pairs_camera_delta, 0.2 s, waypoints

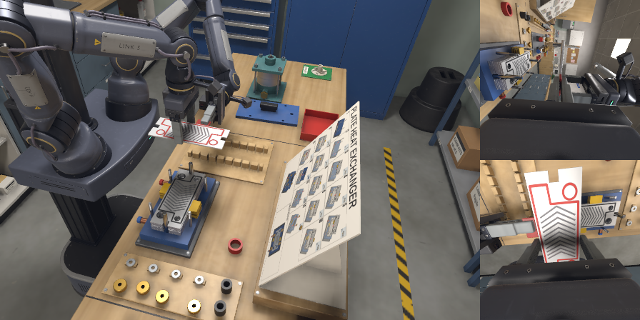R -144 -81 876, -4 74 67, -24 65 -72, 79. L -95 -102 916, -23 65 -72, 4 -74 -68, 3. Base. Camera 756, 4 -74 -67

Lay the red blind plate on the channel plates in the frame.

R: position x=+0 y=+0 z=+0 rotation rx=+0.0 ry=+0.0 rz=-0.1 grip=-10 | L: position x=+0 y=+0 z=-1 rotation rx=-0.1 ry=+0.3 rz=-0.3 grip=+13 | base forward=+0 left=+0 turn_left=+0.0
